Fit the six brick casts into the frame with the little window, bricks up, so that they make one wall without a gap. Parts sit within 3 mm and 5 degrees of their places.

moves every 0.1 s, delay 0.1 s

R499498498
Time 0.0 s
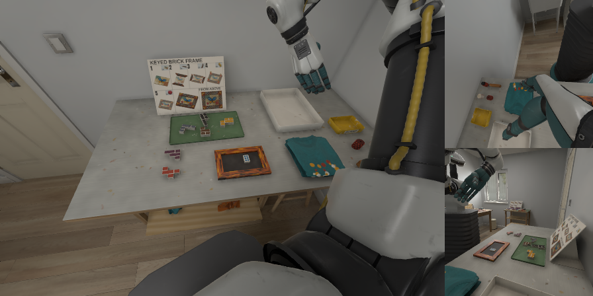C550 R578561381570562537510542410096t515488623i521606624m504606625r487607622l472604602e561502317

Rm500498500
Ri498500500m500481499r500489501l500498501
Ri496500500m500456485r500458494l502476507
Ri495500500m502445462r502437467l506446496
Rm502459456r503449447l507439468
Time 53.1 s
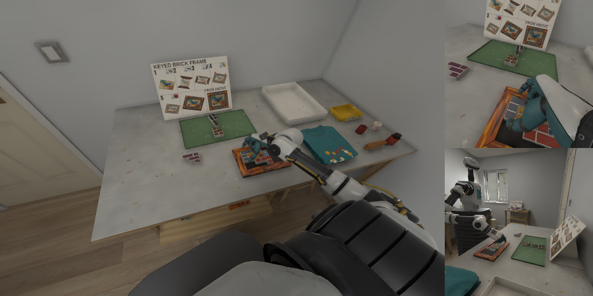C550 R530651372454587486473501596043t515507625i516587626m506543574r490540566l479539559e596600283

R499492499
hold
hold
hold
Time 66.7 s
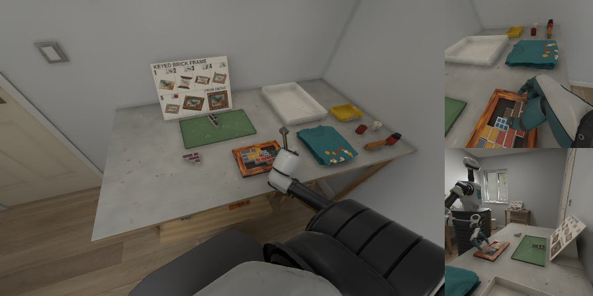C550 R566648370474574562596511526037t515511624i515582625m506543574r490540566l479539559e596607265

B500500501
B504502511
B511506528
R497499501 B517509545
R495499503500500499500 B520511554
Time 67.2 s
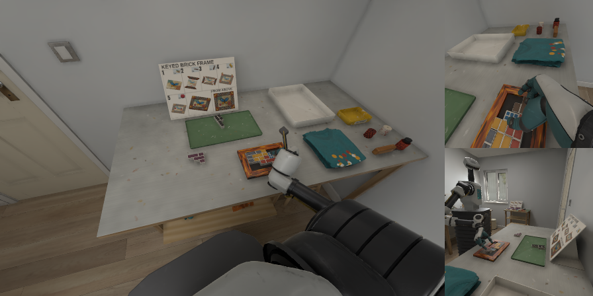C550 R565648371474574562596511527037t515511624i515582625m506543574r490540566l479539559e594608267

B520511555
B517510546
B511506530
hold
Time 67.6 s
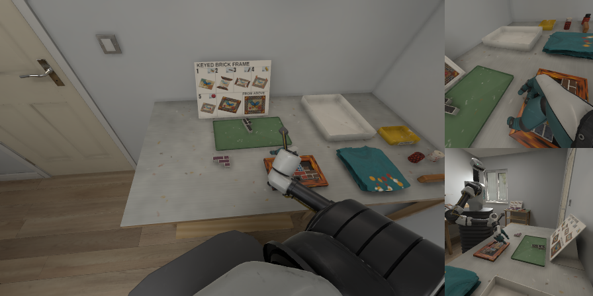C550 R566648369475574562596510526037t515511624i515582625m506543574r490540566l479539559e597608264

hold
hold
hold
hold
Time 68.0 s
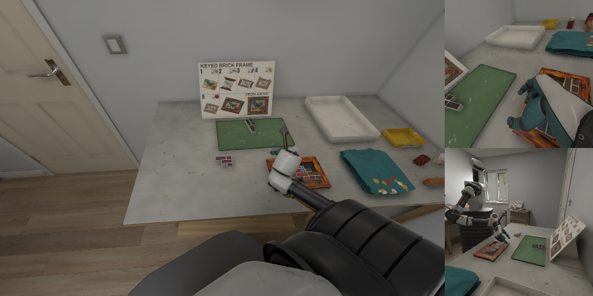C550 R566648370474574562596511527037t515511624i515582625m506543574r490540566l479539559e595607266

hold
hold
hold
hold
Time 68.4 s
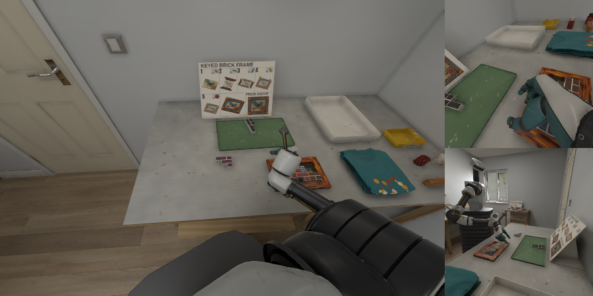C550 R566648370474574562596511527037t515511624i515582625m506543574r490540566l479539559e596608265

R495493509500500499500t500502500i500498500
R490488519500501497500t500508499i500492499m500500499r500500499l500500499
R484484532501503494500t500504500i500496500m501500500r501500500l501500500
R481484540501506491500t499500500i500501500m500500501r500500501l500500501
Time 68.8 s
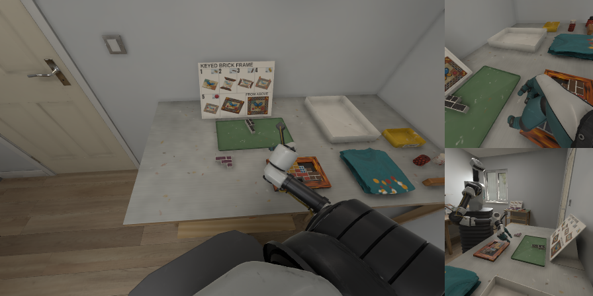C550 R563645377478574563597507525029t515516624i515576625m506543574r490540566l479539559e586615270

R477484546502508489500t500497500m500500501r500500501l500500501
R475485548502508488500t500498500
R475487550502507489500
R476490550502504491500
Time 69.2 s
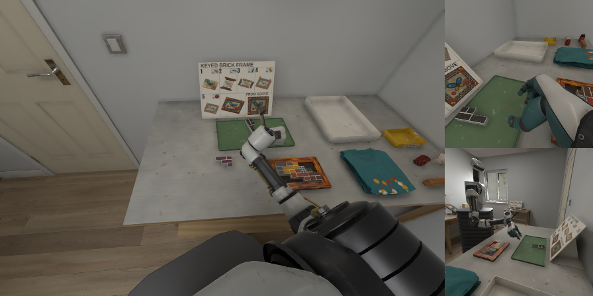C550 R555639396496575566599492515033t515514624i515580625m506543575r490540567l479539560e556625287

R478498549501499497500
R481506548499494503500
R485513544498491507500
R489517539498490508500
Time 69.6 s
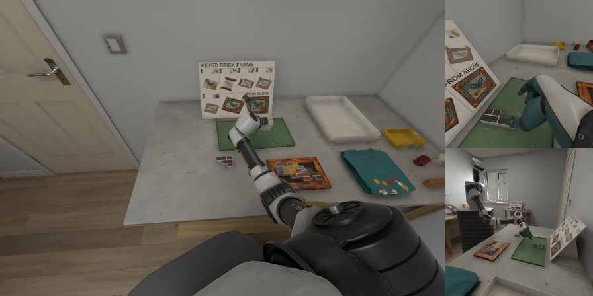C550 R546641416492576564598492521033t515513624i515580625m506543575r490540567l479539560e542618301

R491519531498492507500
R493517523499494505500
R495516514
R499514506500498501500
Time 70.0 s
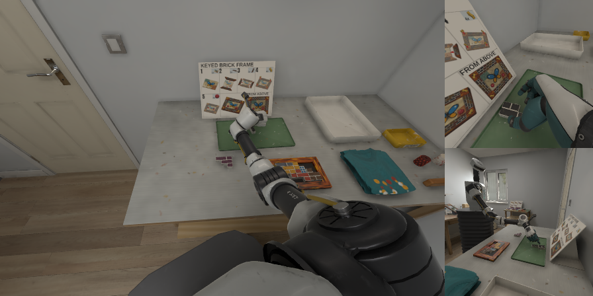C550 R542649427481577561596500530033t515513624i515580625m506543575r490540567l479539560e537612309

R500508501
hold
hold
hold
hold
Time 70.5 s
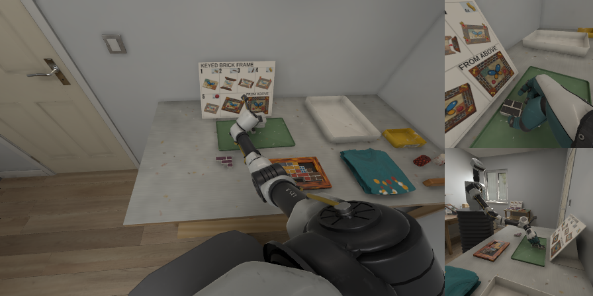C550 R542652427480577561595500530033t515513624i515580625m506543575r490540567l479539560e536612310

hold
R501497498
hold
R501497498
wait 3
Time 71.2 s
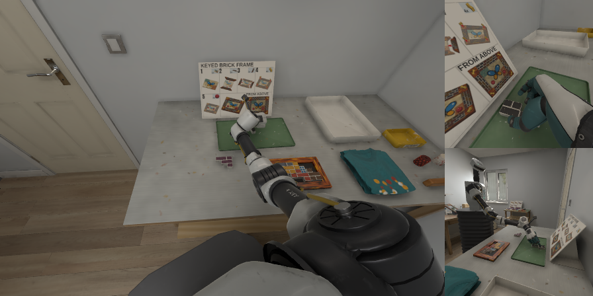C550 R543652427480577561595500530033t515513624i515580625m506543575r490540567l479539560e537612310

R499503498
R499508498
R499511498
R500511499
R500510499
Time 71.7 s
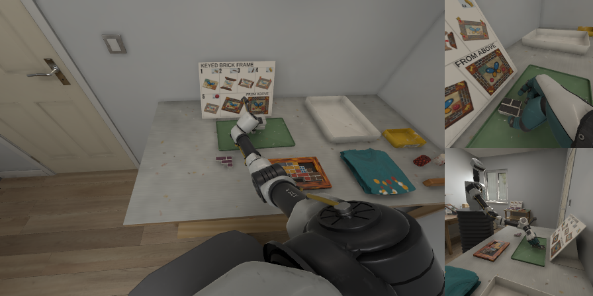C550 R543656427481577561595500530033t515513624i515580625m506543575r490540567l479539560e536612310

R499508499
R499504498
hold
hold
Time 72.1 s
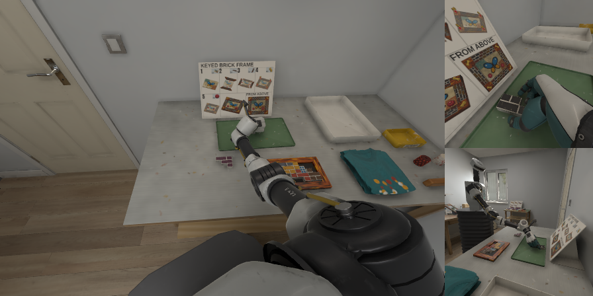C550 R543659427480577561595500530033t515513624i515580625m506543575r490540567l479539560e535611310

hold
Rt500506500i500495500
hold
Ri500495500
Rt500504500i500495500
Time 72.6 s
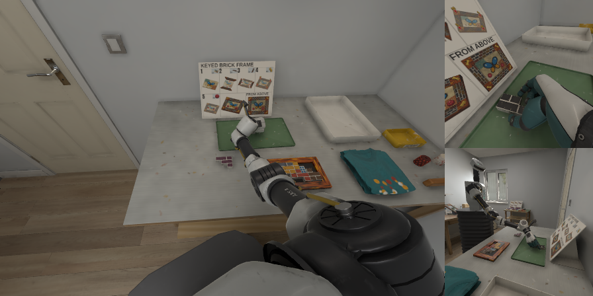C550 R543659427480577561595500530026t515518624i515576625m506543575r490540567l479539560e535611310

Rt500503500i500495500
Rt500503500i500495500
Rt500501500i500499500
Rt501508499i501492499m500500498r500500498l500500499
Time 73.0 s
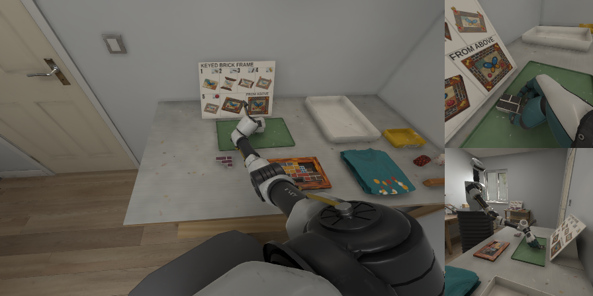C550 R543659427480577561595500530021t515521624i515571626m506543573r490540566l479539559e535611310

Rt501516497i502485497m500500497r500500497l501500497
Rt501520495i502481494m500500497
Rm500500497r500500497l501500497
Rt502521495i503480494m500500497r500500497l501500497
Rm500500497r500500497
Ri503480495m500500497r500500497l500500498
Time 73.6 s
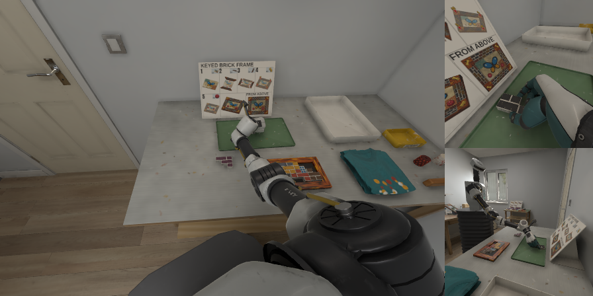C550 R543659427480577561595500530020t515522624i515570625m506544569r490540562l479539555e535611310

Rm500500497r500500497l500500498
hold
R500493499m500500497r500501498l500501498
R500486499
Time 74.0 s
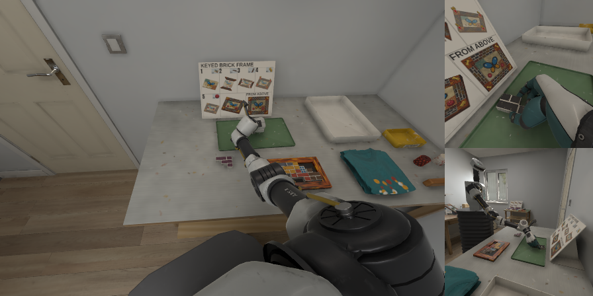C550 R543659427480577561595500530020t515522624i515571625m506544566r490540559l479539553e535611310

R500480499
R499478498m500501498r499501499l500501499
R499480498
R500483499
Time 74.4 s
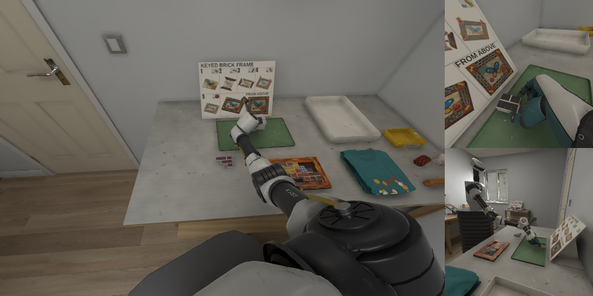C550 R542652427480577561595500530020t515522624i515570625m506544563r490541557l479541552e537612309

R500488499r500501499l500501499
hold
hold
R500498498
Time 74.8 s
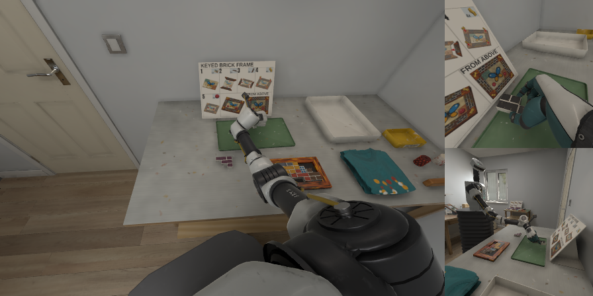C550 R543649427481577561595500530020t515522624i515570625m506545563r490542556l478542551e537612309

hold
B499500500
B494504500
B485512500
B473521500
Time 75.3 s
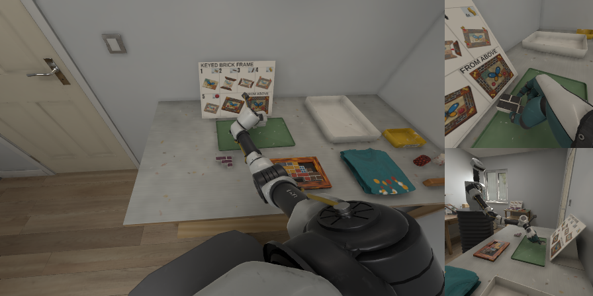C550 R543650426480577561595500530020t515522624i515571625m506545563r490542556l478542551e537612306

B463528500
B456533500
B453536500
B454535500
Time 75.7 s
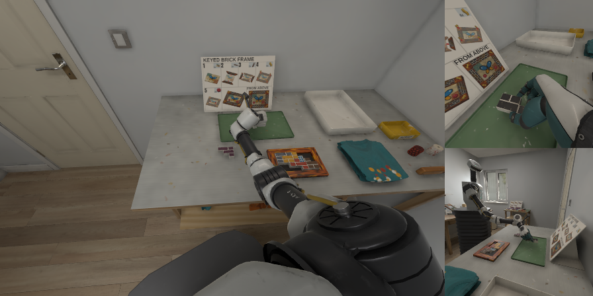C550 R542649426481577561595500530020t515522624i515570625m506545563r490542556l478542551e537613305

B457533500
B464527499
B473521499
B483513500
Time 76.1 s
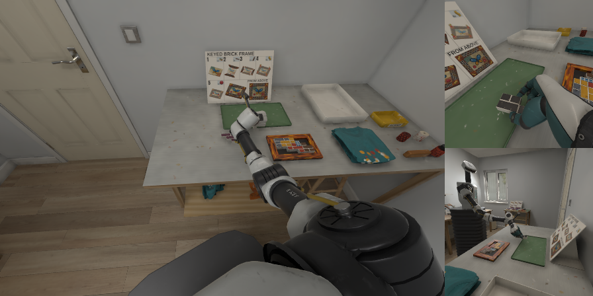C550 R543649428480577561595500530020t515522624i515570625m506545563r490542556l478542551e538612310

hold
hold
hold
hold
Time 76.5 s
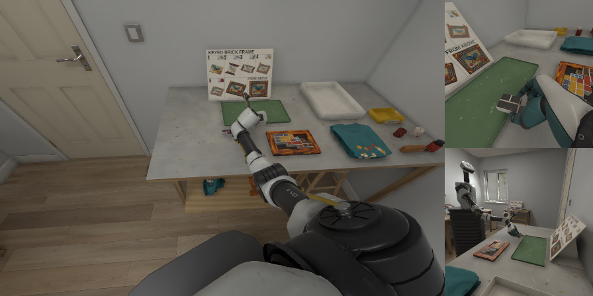C550 R543649427480577561595500530020t515522624i515570625m506545563r490542556l478542551e537612310

hold
hold
hold
hold
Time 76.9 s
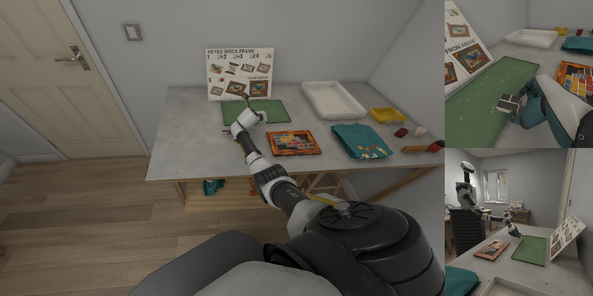C550 R543649427481577561595500530020t515522624i515570625m506545563r490542556l478542551e537612309

hold
R502495498500494500500
R505492495500487500500
R511491492500481500500
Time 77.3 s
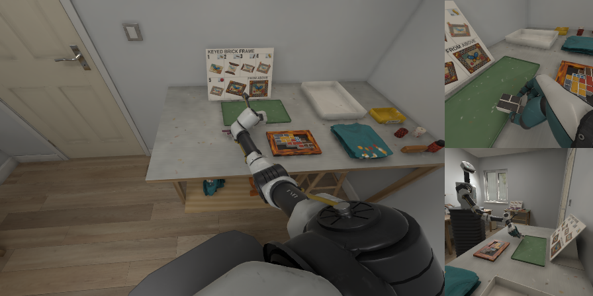C550 R543649426477577560594500535020t515522624i515570625m506545563r490542556l478542551e541614307

R514492490500476500500
R517493488500473501500
R518495487500471501500
R519496485500471500500
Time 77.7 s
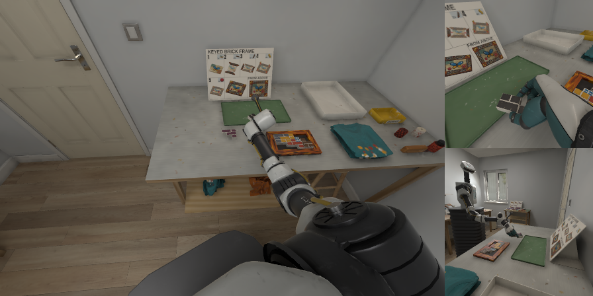C550 R548647422458577549576501564020t515522624i515570625m506545563r490542556l478542551e560615301

R520497484500471500500
R520497484500473501500
R520497483500475501500t503521495r500501499
R521498482500476500500
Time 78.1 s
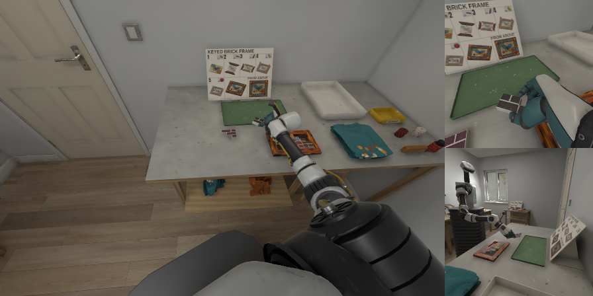C550 R555646416443577529546501589020t515522624i515570625m506545563r490542556l478542551e579607298

R522498479500477500500
R523498478499478500500
R526498473499479500500
R531497467499480500500
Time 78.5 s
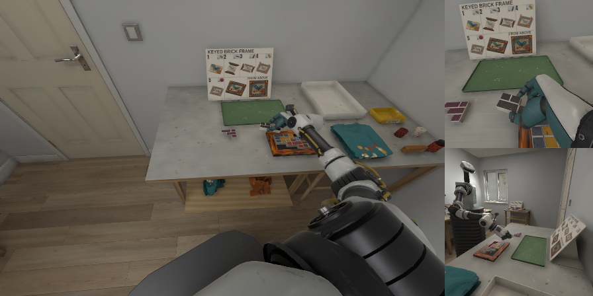C550 R564647407437577510516501599020t516522624i515571625m506545563r490543555l478542550e592594298

R532497464500484501500
R530499465500488501500
R525502469500493500500
R520505475500496500500
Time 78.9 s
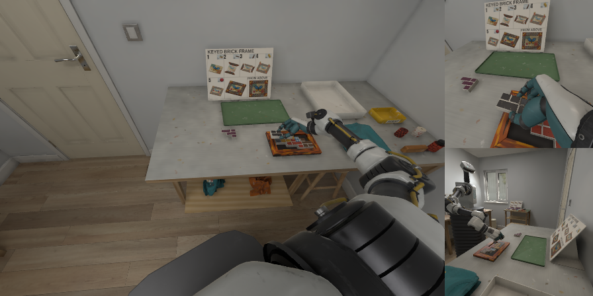C550 R576647394436577497496501600020t516522624i515571625m506545563r490543555l478542550e601582295

R514508483
R508511489
R502508494
R500503497499500500500
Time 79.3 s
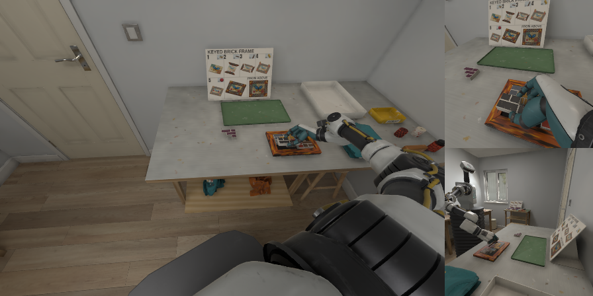C550 R581651388436576495494501600020t516522624i515571625m506545563r490543555l478542550e602581294

hold
hold
hold
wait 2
R498497498
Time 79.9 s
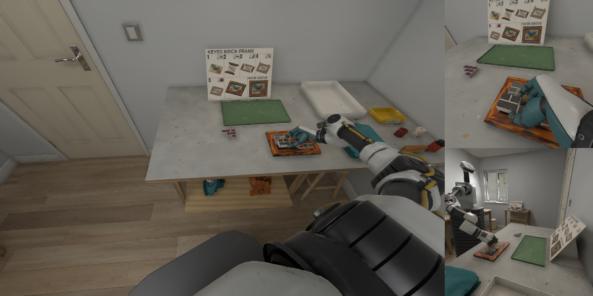C550 R582652388436576495494501600020t516522624i515571625m506545563r490543555l478542550e602582294

hold
hold
hold
R499498499500499500500
R499499499500498500500
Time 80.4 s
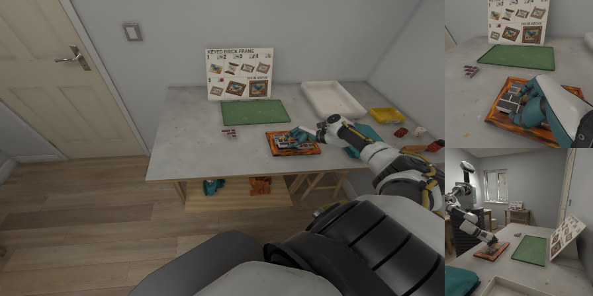C550 R581652387436576495493501600020t516522624i515571625m506545563r490543555l478542550e602582294

R499500499501498499500
R499501498
R499501499
R499502498500500500500
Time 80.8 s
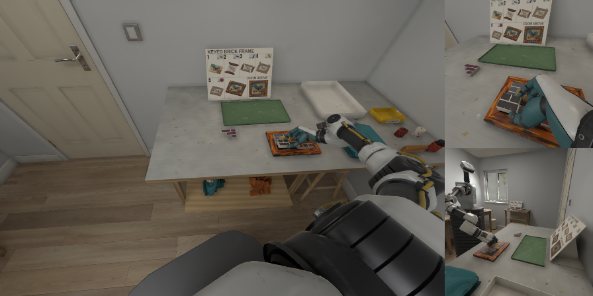C550 R581653387436577494491501600020t516522624i515571625m506545563r490543555l478542550e601583294

R499502499
R500501499
R500499500
R500498500
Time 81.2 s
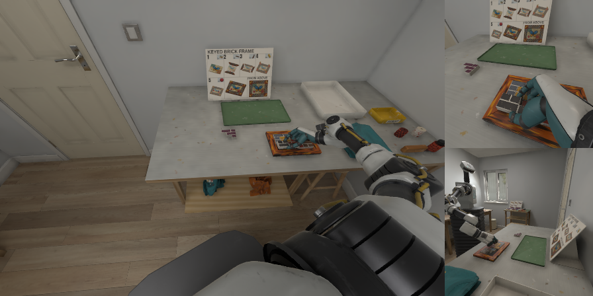C550 R582654388436577494491501600020t516522624i515571625m506545563r490543555l478542550e600585295

R500499500501500500500
R499500499504500498500
R498500498506500497500
R498500496507500497500
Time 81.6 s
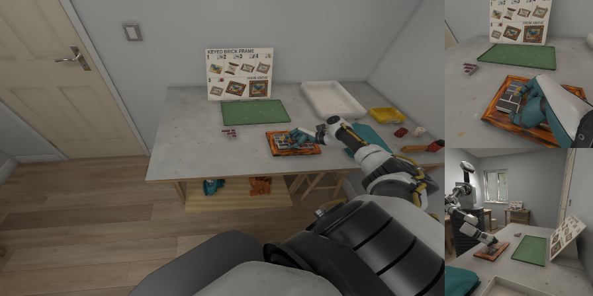C550 R582655388437578496491498600020t516522624i515570625m506545563r490543555l478542550e601584294

R499501496507500497500
hold
R499498499499500500500
R499498500496500501500
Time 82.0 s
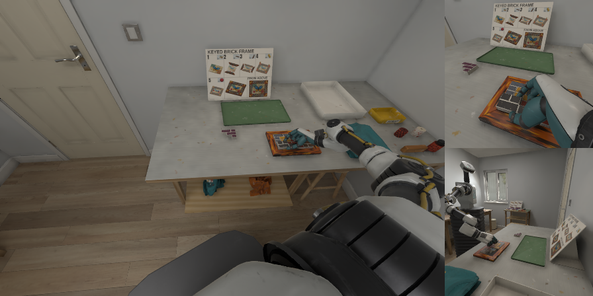C550 R582655388440580502491490599020t516522624i516571625m506545563r490543555l478542550e602583293

R499498499497500501500
hold
hold
hold
